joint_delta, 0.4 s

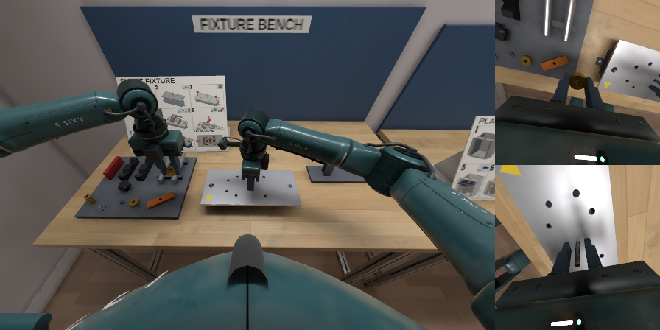R joints 70 15 -77 89 -109 97 -14, 453 -12 62, -1 1 -100, 100 -10 -1, 26. L joints 88 51 -88 108 -91 91 57, 443 217 131, 0 0 -100, 1 -100 0, 28. Torso joints 428. Base. Head 0 46. Camera 110 0 494, 70 0 -72, 0 -100 0

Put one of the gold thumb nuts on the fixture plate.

R526498517507525527507514 L500500500500500500500473 E500500
